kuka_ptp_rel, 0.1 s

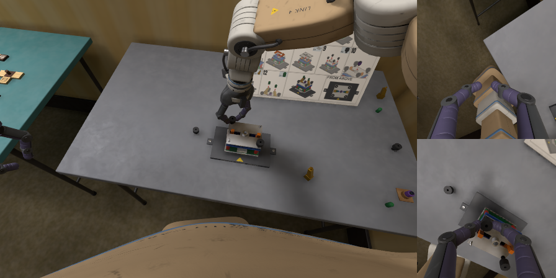R joints 98 -1 -126 69 -58 19 -121, 447 -112 111, 0 0 -100, 25 -97 0, 15, tips 0 -16 146, 0 16 146. L joints 128 64 -128 124 -78 10 -78, 302 401 216, -1 0 -100, 72 -69 0, 16, tips 0 17 146, 0 -16 146. Torso joints 522. Base. Head -5 60. Camera 87 -3 624, 50 -4 -87, -8 -100 0

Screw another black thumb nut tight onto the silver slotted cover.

R: PTP_REL {A1 -0.66, A2 0.10, A3 1.29, A4 -0.81, A5 -1.37, A6 -0.62, A7 4.95}
R: GRIP(0.8)
L: GRIP(16.1)
